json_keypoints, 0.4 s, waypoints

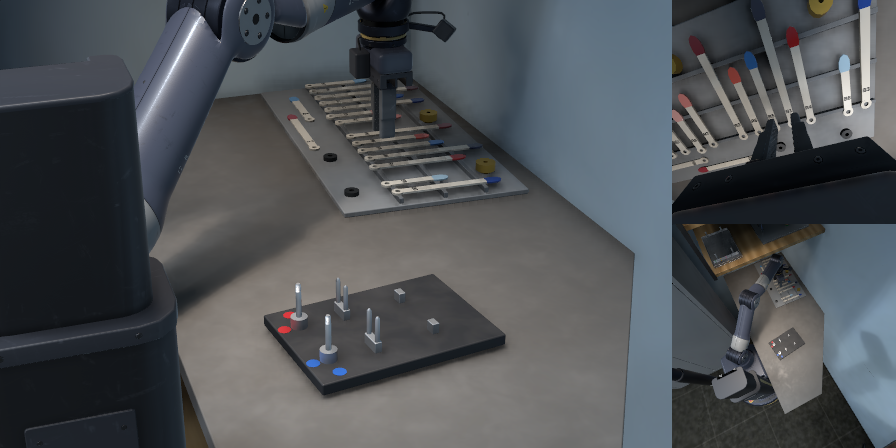R 440 -490 842, -1 -1 -100, -100 3 1, 22. Base. Camera -954 25 1402, 86 -27 -43, -31 -95 -1
{"arm": {"points": [440.8, -488.8, 961.9, 460.7, -490.2, 841.7, 419.1, -489.0, 842.0]}, "base": [0.0, 0.0, 0.000]}

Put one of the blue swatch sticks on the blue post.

{"arm": {"points": [431.4, -489.3, 929.2, 451.3, -490.7, 809.1, 409.7, -489.5, 809.4]}, "base": [0.1, 0.0, 0.000]}
